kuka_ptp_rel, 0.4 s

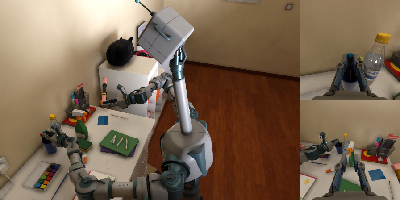R joints 120 57 -85 137 40 -69 -104, 557 -145 286, 92 25 -29, 26 -96 0, 19. L joints 99 22 -92 73 3 -37 -91, 838 60 153, 96 -23 -14, -23 -97 0, 14. Torso joints 166. Base. Camera 40 772 1053, 21 -79 -58, -96 -28 4

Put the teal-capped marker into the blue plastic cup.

R: PTP_REL {A1 0.18, A2 -0.01, A3 0.11, A4 -0.04, A5 0.21, A6 -0.04, A7 -0.09}
L: PTP_REL {A1 -0.32, A2 0.08, A3 -1.39, A4 0.24, A5 -1.99, A6 -0.14, A7 2.62}
L: GRIP(8.6)
SET_torso({t1 -1.0})
